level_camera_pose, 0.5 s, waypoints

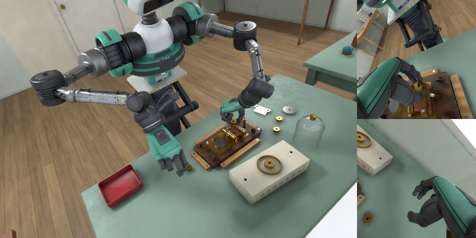R -94 525 409, -1 100 0, 57 0 -82, 38, tips 15 20 124, 23 74 125, 6 73 125, -10 40 66, -21 39 59. L 126 607 665, 0 100 0, 80 0 -60, 19, tips 15 -25 124, 24 -59 126, 7 -61 126, -10 -40 66, -21 -39 59. Base. Camera 674, -11 64 76, 99 16 0
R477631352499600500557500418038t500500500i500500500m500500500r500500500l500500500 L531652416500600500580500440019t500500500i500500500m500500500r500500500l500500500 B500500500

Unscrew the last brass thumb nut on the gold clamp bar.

R477631352499600500556501417038 L532652416500600500594500534001t501482495i498508496m499507496r500500495l501499496 B501499500
